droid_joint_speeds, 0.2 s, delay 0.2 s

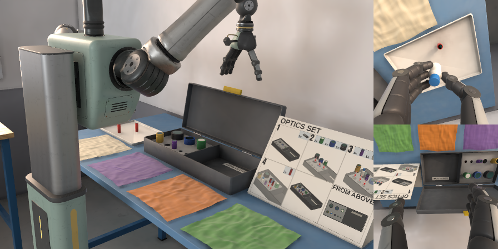R joints -32 146 52 99 -84 45 52, 501 -247 410, 0 0 -100, 0 100 0, 126, tips 0 -75 145, 23 74 147, 0 74 147, -23 74 147. L joints 111 67 -121 98 -78 6 0, 492 447 129, 0 0 -100, 50 86 0, 22, tips 0 19 145, 23 -14 145, 0 -21 147, -23 -16 145. Torso joints 787. Base. Camera -597 -1107 647, 66 69 -30, 73 -69 2

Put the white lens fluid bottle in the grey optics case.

[0.00, 0.00, 0.00, 0.01, 0.00, 0.00, 0.01, 0.00, 0.000, 0.000, 0.000, 0.000, 0.000, 0.000, 0.000, 0.000, 0.000, 0.000, 0.000, 0.000, 0.02, -0.25, -0.02, 0.40, 0.10, 0.01, 0.03, 0.94, 0.000, 0.000, 0.000, 0.000, 0.000, 0.000, 0.000, 0.000, 0.000, 0.000, 0.000, 0.000, 0.001, 0.000, 0.000, 0.00]
